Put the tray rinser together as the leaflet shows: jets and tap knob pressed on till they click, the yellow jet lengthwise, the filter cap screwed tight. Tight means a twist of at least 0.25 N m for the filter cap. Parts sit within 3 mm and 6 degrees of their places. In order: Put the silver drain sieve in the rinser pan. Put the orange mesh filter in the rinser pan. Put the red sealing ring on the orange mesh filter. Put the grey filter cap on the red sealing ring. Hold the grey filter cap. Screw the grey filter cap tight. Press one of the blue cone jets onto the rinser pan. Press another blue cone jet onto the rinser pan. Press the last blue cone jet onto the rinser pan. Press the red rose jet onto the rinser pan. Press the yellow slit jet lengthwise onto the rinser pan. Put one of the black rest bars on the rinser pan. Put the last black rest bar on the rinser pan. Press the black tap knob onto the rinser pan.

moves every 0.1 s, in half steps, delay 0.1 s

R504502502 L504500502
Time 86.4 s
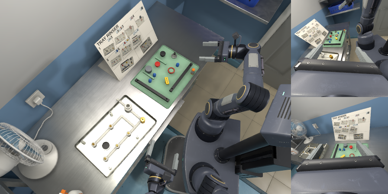C567 R581723413408531523531523592110e611679331 L531727291527534590586534461110e589683219

R503494501 L503494501
R504482502e497484488 L501480502e491480504
R504466502e498466489 L502464503e491462504
R504454502e497458488 L504454502e492454505
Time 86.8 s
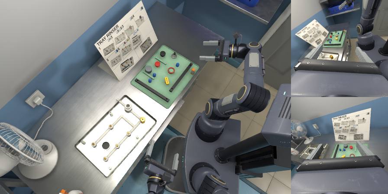C567 R581720412408531523531523592110e611678330 L530723291527533590586534461110e588682219

R504452502e497462485 L504452502e493456504
R504456502e499462487 L504454502e493458504
R504466502e498462489 L504462502e490458506
R504478502e498466494 L504478502e485460507
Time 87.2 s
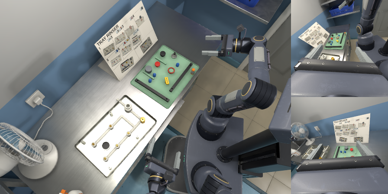C567 R581710413408531523531523592110e611669330 L531713291527534590586534461110e589673219

hold
hold
hold
hold
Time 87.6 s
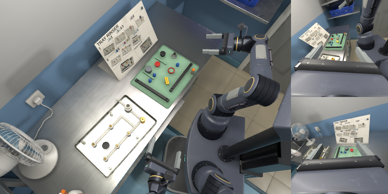C567 R581708413408531523531523592110e611664331 L531712291527533590586534461110e588668219

hold
R497526518501498497460
R492554536502494492460
R486578549503492486460
R483588556505490485500
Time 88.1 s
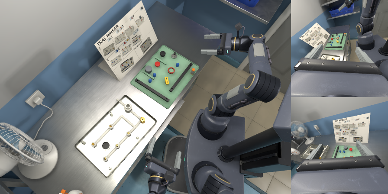C567 R580713416408534522530522593110e612663337 L531712291527533590586534461110e589668219

R483592558504490483460
R484596560504492483460
R485592557505492485460
R484594560505492485500
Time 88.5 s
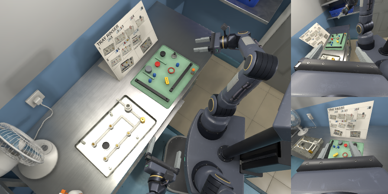C567 R575733428412544516525516596054e615663358 L531712291527534590586534461110e589668219

R484594560505492482500
R484594560505492482500
R484592560506494484500
R484594560506494484500
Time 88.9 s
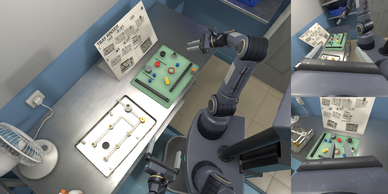C567 R571753441417554511519509598028e614668379 L531712291527533590586534461110e589668219

R486590559506494484500
R486588559505494485500e491544572
R487576551504494488500
R492558539505496490500
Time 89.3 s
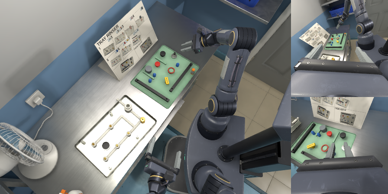C567 R566774453423563509514503599028e612678398 L531712291527533590586534461110e589668219

R497530521
hold
hold
hold
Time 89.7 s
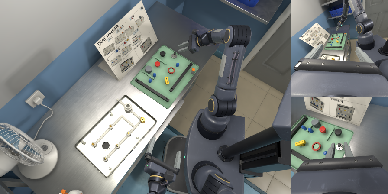C567 R565781458426566509512500599028e611683404 L531712291527534590586534461110e589668219

hold
hold
R504502502
R505502504
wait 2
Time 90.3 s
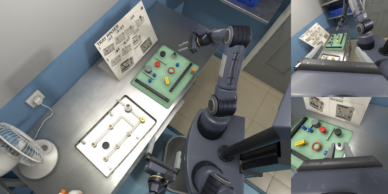C567 R565781459426566509513500599028e611683404 L531712291527534590586534461110e589668219

hold
R479512501
R461526502501502502500
R465538501
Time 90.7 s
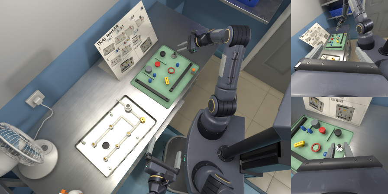C567 R562783459426566510513500599028e610683405 L531712291527534590586534461110e589668219

R484546501
R497546502
R501542502500500500472
R503526501
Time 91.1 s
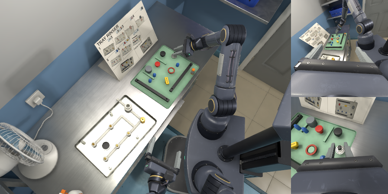C567 R558792459425566510514500599028e609688410 L531712291527534590586534461110e589668219

R504510502
hold
R502502503
hold
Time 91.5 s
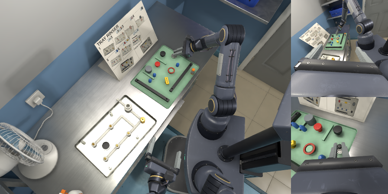C567 R558794459425566510514500599013e609690412 L531712291527534590586534461110e589668219

hold
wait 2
R501474497500496500500
R496444491500490500500
R481428470500480500500
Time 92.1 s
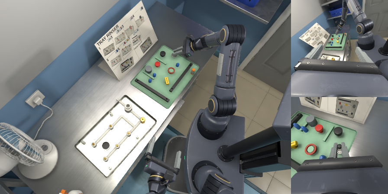C567 R558790458425566509512500599013e609689411 L531712291527534590586534461110e589668219

R465432446498472501500
R454448428498468501500
R444464417500468500500
R442480414500472500500
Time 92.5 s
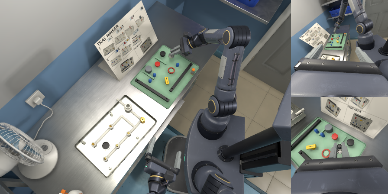C567 R550777445425566493491500600013e608680401 L531712291527534590586534461110e589668219

R440488410498472501500
R442496409498474501500
R442498409500474500500
R443500411500476500500
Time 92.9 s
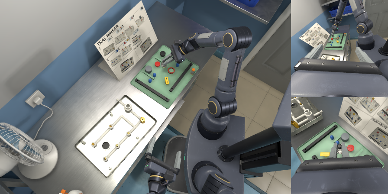C567 R536775425428566478471500596013e606677396 L531712291527534590586534461110e589668219

R442500414500476500500
R441500412500476500500
R443500411498476501500
R444502412498476501500
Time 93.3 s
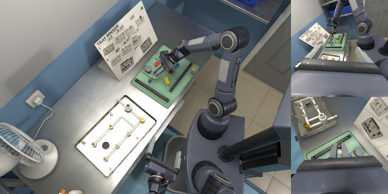C567 R522775405433566465454500589013e603676395 L531712291527534590586534461110e589668219

R445500414500476500500
R444500412500476500500e464514511
R444500412500476500500
R444500412498476501500
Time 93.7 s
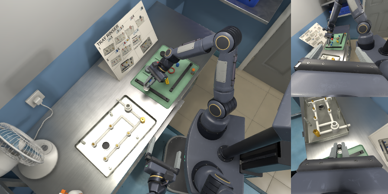C567 R510775385441566454438500579013e597678396 L531712291527534590586534461110e589668219

R443500411498476501500
R443500411500476500500
R445498414501478502500
R444498412499476503500
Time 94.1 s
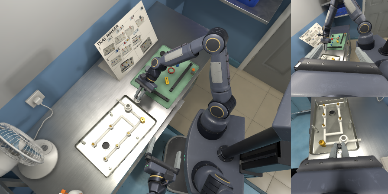C567 R497775365451566444425500566013e585681397 L531712291527534590586534461110e589668219

R446500416498476501500
R445500414500476500500
R444500412500478500500
R444500412500478500500
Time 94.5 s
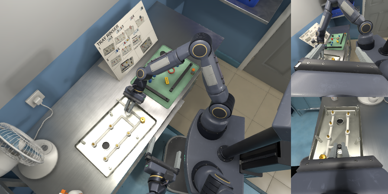C567 R484775346462566436414500551013e571686394 L531712291527534590586534461110e589668219

R444500412498476501500
R446500416499476503500
R446500416501476502500
R447504417500478500500
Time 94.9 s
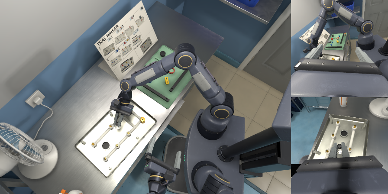C567 R471775326474566430406500535013e554693385 L531712291527534590586534461110e589668219

R450510423498480501500
R454518428498480501500
R458528434499482503500
R473538453499488503500
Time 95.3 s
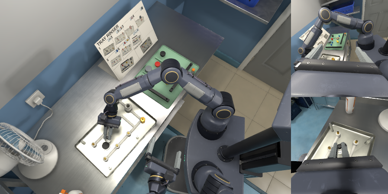C567 R460778309486566426402501519013e540704372 L531712291527534590586534462110e589668219

R485542474500494500500
R496528491500498500500
hold
hold
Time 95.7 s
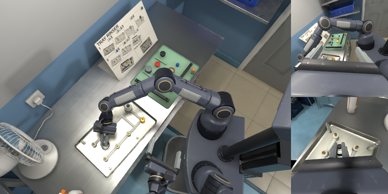C567 R456785303489566426401500514013e533714366 L531712291527534590586534461110e589668219

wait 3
R504498502
R504496502
hold
hold
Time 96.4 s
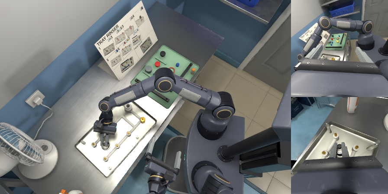C567 R456785303489566426401500514013e533713366 L531712291527534590586534461110e589668219

hold
R504502502
R504506507
R503508508498500501500
R502508506
R502510503
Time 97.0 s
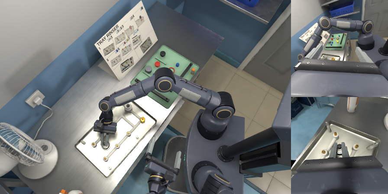C567 R456786304489566425401500514013e533714367 L531712291527534590586534461110e589668219

R504510502
R504510502
R504510502
R504512502
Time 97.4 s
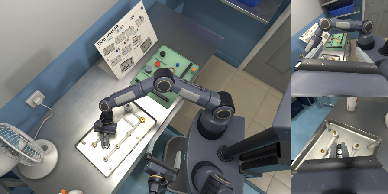C567 R456788304489566425401500514013e532715367 L531712291527534590586534461110e589668219

R504512502
R504510502
R504508502
R504510502
